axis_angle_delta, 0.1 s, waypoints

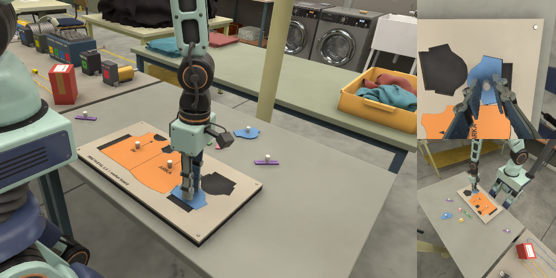R 307 -193 31, 0 0 -100, -97 -25 0, 22. Base. Camera -113 -548 498, 68 51 -52, 63 -77 7

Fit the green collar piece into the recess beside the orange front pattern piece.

position: 0.3 0.2 1.5; rotation: 0.12 0.99 -0.06 0.6; gripper: 5.0
base: 0.0 -0.1 0.0
